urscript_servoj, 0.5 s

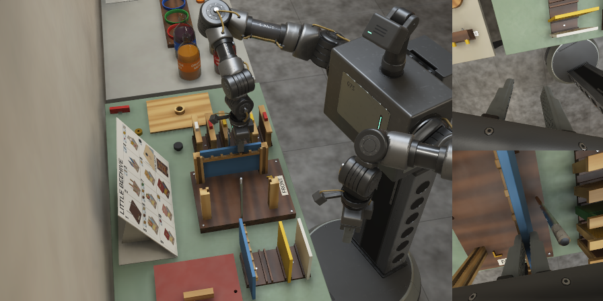R joints 110 40 -124 133 -65 -2 18, 394 -276 935, -1 0 -100, -33 -94 1, 9. L joints 149 41 -127 121 -74 39 119, 420 312 1182, 0 0 -100, -68 -73 0, 40. Torso joints 746. Base. Camera 1062 911 2382, -31 -61 -73, -87 49 -3
servoj([1.9255, 0.6972, -2.1597, 2.3250, -1.1338, -0.0297, 0.3063]) # right
rq_move(234) # right
servoj([2.6036, 0.7094, -2.2157, 2.1154, -1.2851, 0.6787, 2.0722]) # left
rq_move(162) # left
set_torso([0.746])
set_base([0.000, 0.000, 0.0000])

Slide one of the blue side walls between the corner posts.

servoj([1.8810, 0.6931, -2.1672, 2.3084, -1.1241, -0.0737, 0.2938]) # right
rq_move(254) # right
servoj([2.6033, 0.7083, -2.2153, 2.1148, -1.2849, 0.6791, 2.0726]) # left
set_base([0.000, 0.000, 0.0003])
